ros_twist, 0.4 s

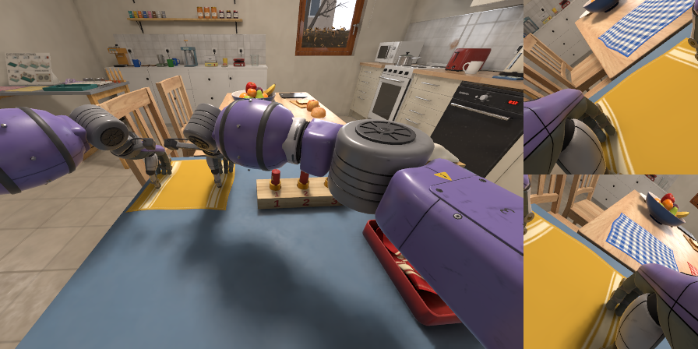R 692 99 15, 1 0 -100, 100 -2 1, 52, tips 15 13 125, 21 80 126, 4 80 126, -13 81 121. L 696 276 15, 0 0 -100, -100 2 0, 52, tips 14 -14 125, 21 -80 125, 4 -80 125, -13 -81 122. Base. Camera 235 -4 336, 82 -4 -57, -5 -100 0

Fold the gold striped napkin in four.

right_twist: {linear: {x: 0.000, y: 0.000, z: 0.000}, angular: {x: 0.00, y: 0.00, z: 0.00}}
right_gripper: {position: 0.041}
right_thumb: {thumb_x: 0.000, thumb_y: 0.013, thumb_z: 0.000}
right_index: {index_x: 0.000, index_y: -0.014, index_z: 0.000}
right_middle: {middle_x: 0.000, middle_y: -0.015, middle_z: 0.000}
right_ring: {ring_x: 0.000, ring_y: -0.015, ring_z: 0.000}
left_twist: {linear: {x: 0.000, y: 0.000, z: 0.000}, angular: {x: 0.00, y: 0.00, z: 0.00}}
left_gripper: {position: 0.039}
left_thumb: {thumb_x: 0.002, thumb_y: -0.017, thumb_z: 0.000}
left_index: {index_x: 0.000, index_y: 0.014, index_z: 0.000}
left_middle: {middle_x: 0.000, middle_y: 0.012, middle_z: -0.001}
left_ring: {ring_x: 0.000, ring_y: 0.014, ring_z: 0.000}
cmd_vel: {linear: {x: 0.000, y: 0.000}, angular: {z: 0.000}}
